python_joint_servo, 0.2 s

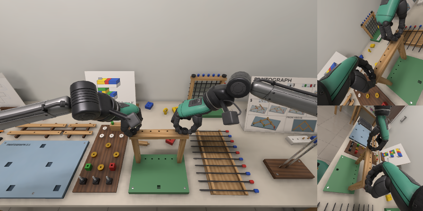R joints 80 59 -78 118 93 -58 -17, 421 -92 992, 0 -1 -100, 31 95 -1, 17, tips 15 31 124, 23 62 125, 6 64 124, -10 40 61, -21 40 55. L joints 79 57 -78 131 55 -70 50, 421 89 993, 0 1 -100, -89 45 1, 17, tips 16 -30 124, 23 -64 125, 6 -62 124, -9 -40 63, -21 -39 57. Torso joints 290. Base. Head 0 35. Camera 122 0 1355, 77 0 -64, 0 -100 0
right.servo_j([1.401, 1.030, -1.363, 2.056, 1.626, -1.006, -0.296])
right.gripper.move(0.017)
right.move_thumb(0.015, 0.031, 0.124)
right.move_index(0.023, 0.062, 0.125)
right.move_middle(0.006, 0.064, 0.124)
right.move_ring(-0.010, 0.040, 0.061)
right.move_little(-0.021, 0.040, 0.055)
left.servo_j([1.372, 1.001, -1.359, 2.291, 0.964, -1.219, 0.867])
left.gripper.move(0.017)
left.move_thumb(0.016, -0.030, 0.124)
left.move_index(0.023, -0.064, 0.125)
left.move_middle(0.006, -0.062, 0.124)
left.move_ring(-0.009, -0.040, 0.063)
left.move_little(-0.021, -0.039, 0.057)
torso.move(0.290)
base.move(0.000, 0.000, 0.000)
head.move(0.000, 0.618)

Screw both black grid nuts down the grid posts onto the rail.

right.servo_j([1.414, 1.066, -1.391, 2.179, 1.337, -0.977, 0.209])
right.gripper.move(0.002)
right.move_thumb(0.017, 0.048, 0.118)
right.move_index(0.022, 0.054, 0.122)
right.move_middle(0.005, 0.055, 0.121)
right.move_ring(-0.010, 0.040, 0.058)
right.move_little(-0.021, 0.040, 0.053)
left.servo_j([1.386, 1.053, -1.358, 2.211, 1.229, -1.027, 0.382])
left.gripper.move(0.002)
left.move_thumb(0.017, -0.048, 0.119)
left.move_index(0.022, -0.052, 0.122)
left.move_middle(0.006, -0.055, 0.122)
left.move_ring(-0.009, -0.040, 0.060)
left.move_little(-0.020, -0.039, 0.054)
